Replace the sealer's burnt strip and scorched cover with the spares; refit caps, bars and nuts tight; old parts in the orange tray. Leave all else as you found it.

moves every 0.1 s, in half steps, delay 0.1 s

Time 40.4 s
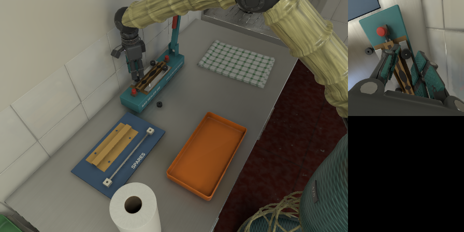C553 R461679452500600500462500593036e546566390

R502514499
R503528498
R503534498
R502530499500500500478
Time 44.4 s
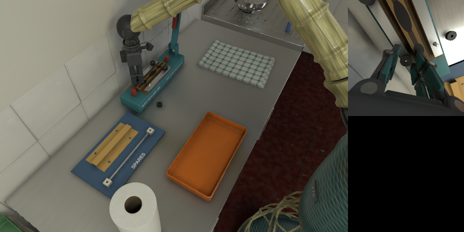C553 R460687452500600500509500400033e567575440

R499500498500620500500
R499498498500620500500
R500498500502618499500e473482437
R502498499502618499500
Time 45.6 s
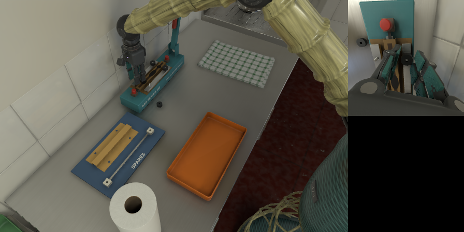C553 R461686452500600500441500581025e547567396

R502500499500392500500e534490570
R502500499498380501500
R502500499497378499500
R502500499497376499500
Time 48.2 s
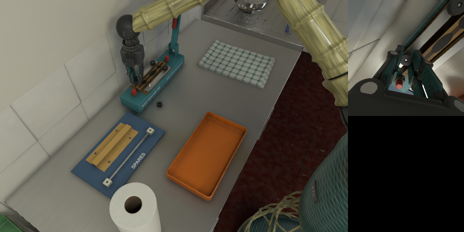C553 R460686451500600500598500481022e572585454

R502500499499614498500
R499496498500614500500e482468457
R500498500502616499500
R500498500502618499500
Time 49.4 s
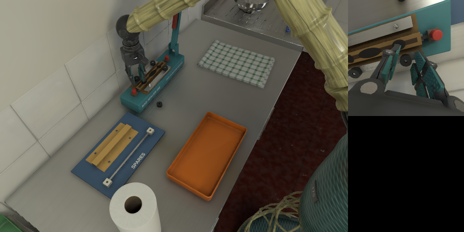C553 R461686451500600500402500479034e555566414

R500500500502620499500
R499500498502618499500e469502435
R499498498500620500500
R500500500500612500481
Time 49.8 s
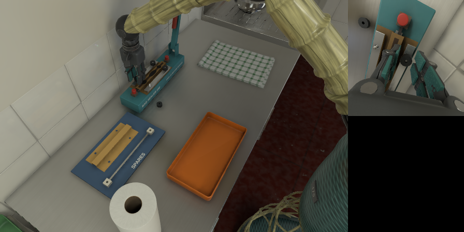C553 R460686451500600500416500555034e550566403

R502500499502538499500
R502500499502444499500
R503498501500392500500
R503498501498380501500
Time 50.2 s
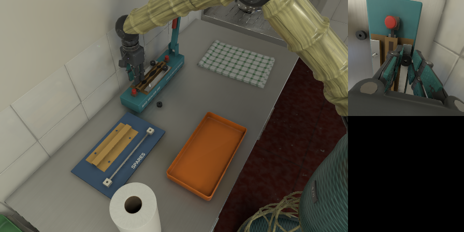C553 R460687451500600500419500558022e547567398

R502498499498380501500e540496581
R502498499497380499500
R502498499497378499500
R500498500497380499500
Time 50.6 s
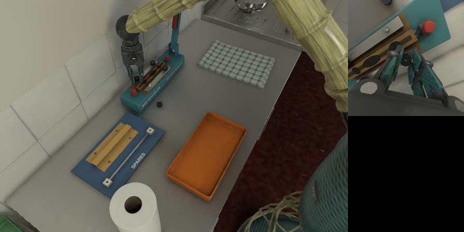C553 R460686451500600500404500473022e555566413

R500498500498382501500
R500498500498382501500e534522575
R500498500498380501500
R500498500498380501500
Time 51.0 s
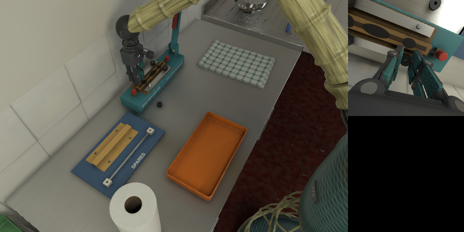C553 R460686451500600501461501408022e561569428

R500498500498380501500
R500498500497382499500e528536567
R500498500497384499500
R500498500496386500500
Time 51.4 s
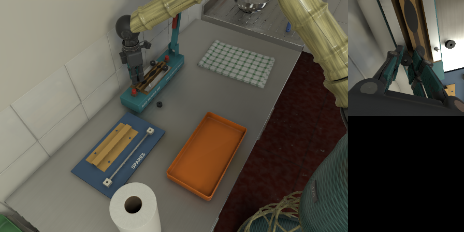C553 R460686451500600501557501418022e568577444

R500498500496386500500
R500498500497388499500
R500498500498418501500e513530534
R502498499498462501500
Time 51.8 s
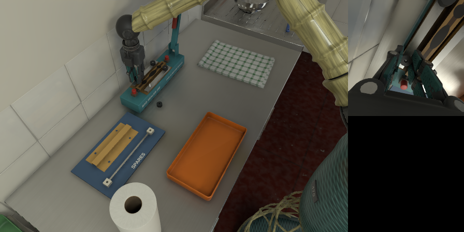C553 R460686451500600500598500480022e572584453

hold
hold
R501498497500500500500
hold
hold
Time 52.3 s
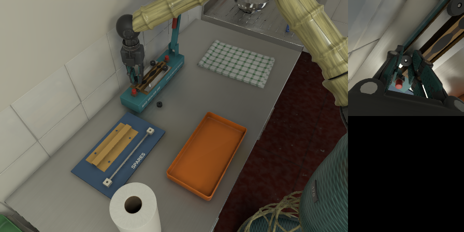C553 R460686451500600500599500485022e572585454

hold
R502498499500548500511
R502498499500592500500
R502498499502610499500e484466461
R499498498502614499500
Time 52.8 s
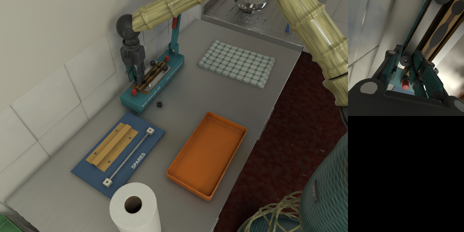C553 R461686452500600499589500454033e571582451

R500500500502616499500
R500500500502616499500
R499496498502618499500e478470446
R501498497500620500500
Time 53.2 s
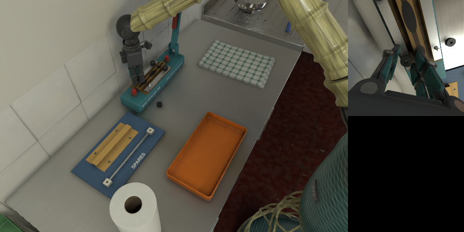C553 R461687452500600500523500403033e566574440

R502500499500620500500
R500498500502620499500
R499498498502618499500
R499498498502618499500e471484434
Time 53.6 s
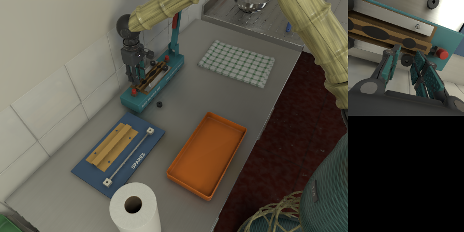C553 R461686452500600499438500422033e561569427

R501498497502620499500
R500500500502618499500
R499500498502618499500
R501500497502618499500e468500433
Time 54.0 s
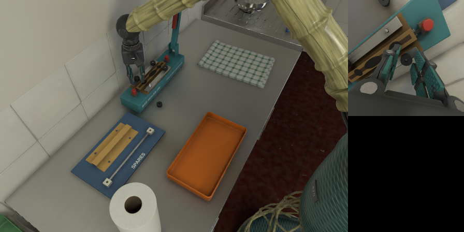C553 R461686452500600500400500500033e554566411

R502498499502620499500
R500500500500616500482
R499500498501548502500
R500500500500452500500
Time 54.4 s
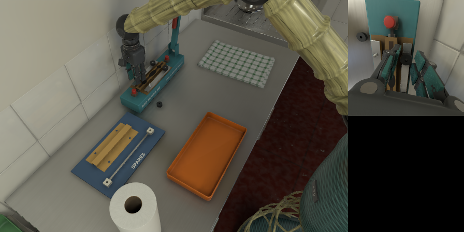C553 R460686452500600499441500580022e546567396

R503498501500396500500
R503498501500380500500
R502498499498378501500e539498579
R502498499498376501500
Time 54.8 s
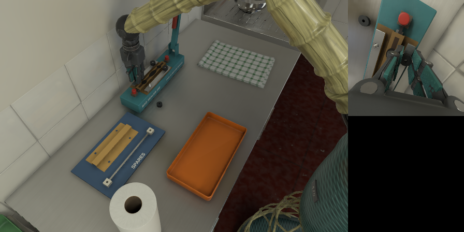C553 R460686451500600501402500520021e553566409

R502498499497380499500
R502498499497380499500e536514581
R500498500497380499500
R502498499497382499500
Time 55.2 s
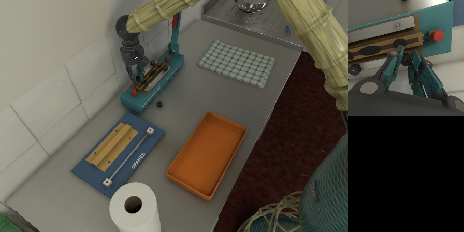C553 R460686451500600501417500444021e558567421

R502498499497382499500
R502498499497380499500e531532572
R502498499497380499500
R503498501497382499500
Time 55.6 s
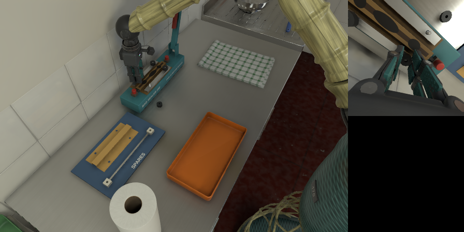C553 R460686451500600501492501400021e565572435

R503498501497384499500
R502498499497386499500e523540559
R500498500497386499500
R501498502497386499500
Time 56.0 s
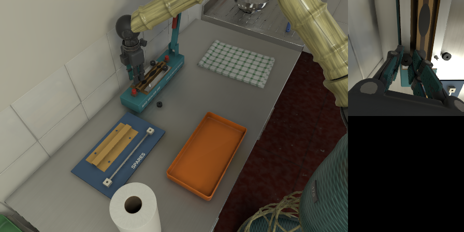C553 R460686451500600501572501430021e569579447

R501498502497412499500
R501498502497458499500
hold
hold
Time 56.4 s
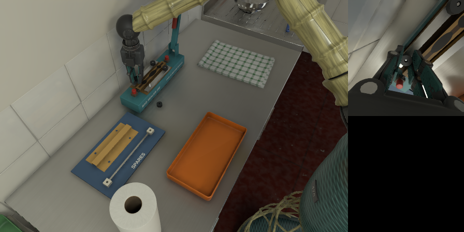C553 R460686451500600500599500485021e572585454

R502498499500500500500
hold
hold
hold
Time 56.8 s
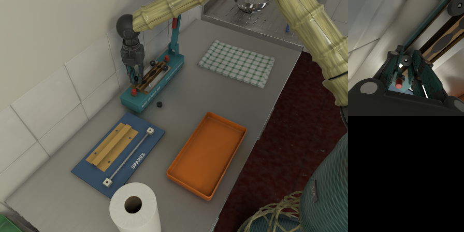C553 R460686451500600500599500486021e572585454

R502498499502546499512
R502498499502588499500
R500498500500606500500e483470463
R499498498500612500500
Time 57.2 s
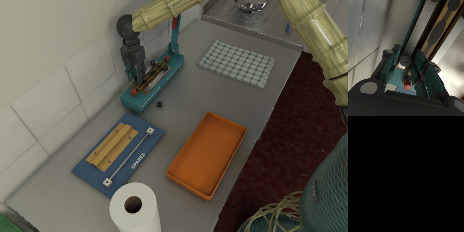C553 R461686452500600500585500447033e571582451

R500500500502616499500
R501500497502618499500e479466448
R501498497500616500500
R502498499500616500500
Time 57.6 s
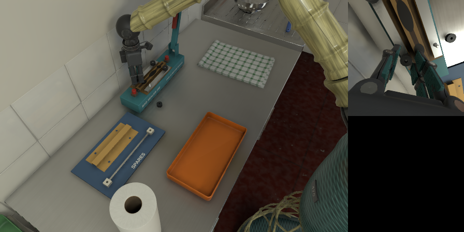C553 R460686451500600500514500401033e567575441

R500498500502616499500
R499498498502616499500
R498498497502616499500e473480437
R501498497500616500500
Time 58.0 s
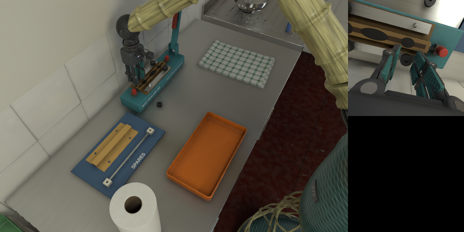C553 R460686451500600500426500433033e560567424

R501500502500616500500
R500500500502614499500
R499500498502614499500
R501498497502616499500
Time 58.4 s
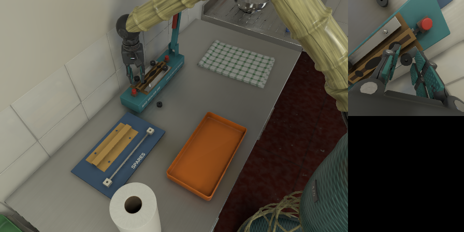C553 R460686452500600500400500503033e554566413

R502498499500616500500e469504435
R500500500500616500500
R500500500502616499500
R499500498502612499481
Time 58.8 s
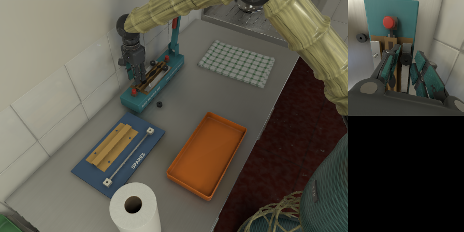C553 R461686452500600500448500585033e545567394

R500498496502544499500
R502498499500452500500e516490532
R502500499498398501500
R503498501498382501500
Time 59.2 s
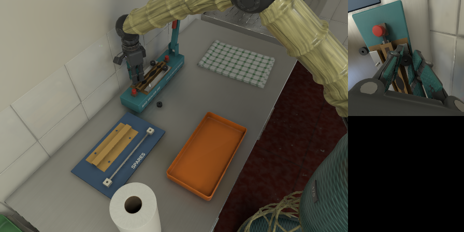C553 R460686452500600500437500578021e546567396

R502498499500380500500
R502498499498380501504
R500498500497382499500e537502580
R500498500497382499500
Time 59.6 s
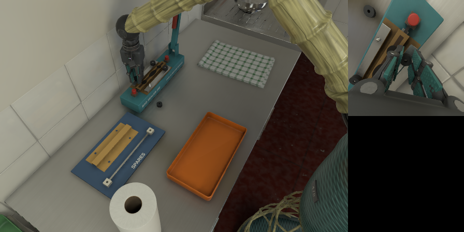C553 R460686451500600500401500512021e552565406

R500498500497382499500
R500498500498384501500
R500498500498384501500e533518576
R500498500497384499500
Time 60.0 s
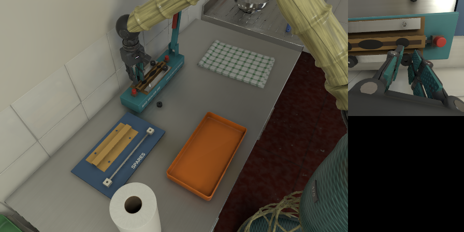C553 R460686451500600500428500431021e559567422

R500498500497384499500
R500498500498384501500
R500498500498386501500e528532564
R500498500498384501500
